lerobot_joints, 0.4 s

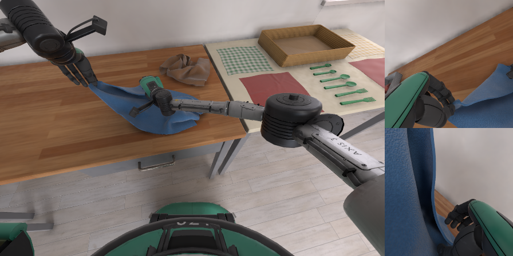R joints 74 2 -96 69 -9 -38 90, 610 197 831, 49 29 -82, 70 43 57, 39, tips 16 21 124, 21 74 125, 4 74 125, -13 75 122, -28 77 110. L joints 103 72 -93 118 55 -85 82, 514 320 966, 1 1 -100, -82 -57 -1, 0, tips 14 -43 122, 19 -59 125, 4 -58 125, -13 -52 122, -28 -54 109. Torso joints 229. Base. Head 0 49. Camera 137 0 1267, 55 0 -84, 0 -100 0
{"right_j1.pos": 74.2, "right_j2.pos": 2.4, "right_j3.pos": -96.0, "right_j4.pos": 68.9, "right_j5.pos": -8.8, "right_j6.pos": -38.1, "right_j7.pos": 89.5, "right_grip.pos": 40, "right_thumb_x.pos": 15.7, "right_thumb_y.pos": 20.5, "right_thumb_z.pos": 124.0, "right_index_x.pos": 21.1, "right_index_y.pos": 74.2, "right_index_z.pos": 125.4, "right_middle_x.pos": 4.2, "right_middle_y.pos": 74.4, "right_middle_z.pos": 125.2, "right_ring_x.pos": -12.8, "right_ring_y.pos": 75.1, "right_ring_z.pos": 122.1, "right_little_x.pos": -27.8, "right_little_y.pos": 77.3, "right_little_z.pos": 109.6, "left_j1.pos": 102.7, "left_j2.pos": 71.7, "left_j3.pos": -92.8, "left_j4.pos": 118.2, "left_j5.pos": 54.7, "left_j6.pos": -85.0, "left_j7.pos": 82.5, "left_grip.pos": 0, "left_thumb_x.pos": 14.3, "left_thumb_y.pos": -43.0, "left_thumb_z.pos": 122.1, "left_index_x.pos": 19.3, "left_index_y.pos": -58.6, "left_index_z.pos": 125.3, "left_middle_x.pos": 3.6, "left_middle_y.pos": -57.6, "left_middle_z.pos": 125.0, "left_ring_x.pos": -12.8, "left_ring_y.pos": -51.9, "left_ring_z.pos": 121.7, "left_little_x.pos": -28.1, "left_little_y.pos": -54.2, "left_little_z.pos": 109.4, "t1.pos": 229.3, "forward.pos": 0.0, "left.pos": 0.0, "turn_left.pos": 0.0, "pan.pos": 0.0, "tilt.pos": 48.7}

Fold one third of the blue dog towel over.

{"right_j1.pos": 74.5, "right_j2.pos": 2.2, "right_j3.pos": -96.4, "right_j4.pos": 68.6, "right_j5.pos": -9.1, "right_j6.pos": -37.8, "right_j7.pos": 90.0, "right_grip.pos": 45, "right_thumb_x.pos": 13.6, "right_thumb_y.pos": 15.4, "right_thumb_z.pos": 124.5, "right_index_x.pos": 21.2, "right_index_y.pos": 74.7, "right_index_z.pos": 125.4, "right_middle_x.pos": 4.1, "right_middle_y.pos": 74.9, "right_middle_z.pos": 125.2, "right_ring_x.pos": -12.8, "right_ring_y.pos": 75.4, "right_ring_z.pos": 122.0, "right_little_x.pos": -27.8, "right_little_y.pos": 77.7, "right_little_z.pos": 109.6, "left_j1.pos": 102.7, "left_j2.pos": 71.7, "left_j3.pos": -92.8, "left_j4.pos": 118.1, "left_j5.pos": 54.8, "left_j6.pos": -85.0, "left_j7.pos": 82.5, "left_grip.pos": 0, "left_thumb_x.pos": 18.8, "left_thumb_y.pos": -67.9, "left_thumb_z.pos": 108.7, "left_index_x.pos": 19.6, "left_index_y.pos": -39.5, "left_index_z.pos": 117.2, "left_middle_x.pos": 4.3, "left_middle_y.pos": -48.6, "left_middle_z.pos": 120.8, "left_ring_x.pos": -12.8, "left_ring_y.pos": -51.8, "left_ring_z.pos": 121.7, "left_little_x.pos": -28.0, "left_little_y.pos": -54.2, "left_little_z.pos": 109.4, "t1.pos": 229.2, "forward.pos": 0.0, "left.pos": -0.1, "turn_left.pos": 0.0, "pan.pos": -0.2, "tilt.pos": 48.6}
